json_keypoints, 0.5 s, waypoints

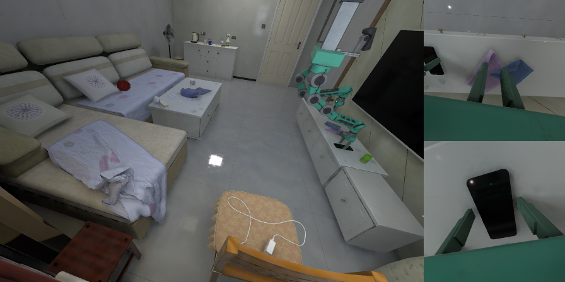R 523 -74 440, 0 0 -100, -23 97 0, 89. L 360 221 645, 1 0 -100, -3 100 0, 26. Base. Camera -196 -1775 1334, -31 72 -63, 88 46 9
{"right": {"points": [522.7, -74.5, 559.7, 535.5, -127.5, 439.7, 510.0, -21.3, 439.8]}, "left": {"points": [358.4, 220.7, 764.8, 359.3, 243.6, 644.8, 360.7, 197.9, 644.8]}, "base": [0.0, 0.0, 0.000]}

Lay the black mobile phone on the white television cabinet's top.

{"right": {"points": [445.9, -92.2, 686.2, 458.8, -145.1, 566.1, 433.2, -39.0, 566.2]}, "left": {"points": [358.1, 221.2, 764.8, 359.0, 244.1, 644.9, 360.4, 198.4, 644.9]}, "base": [-1.2, -1.6, -0.002]}
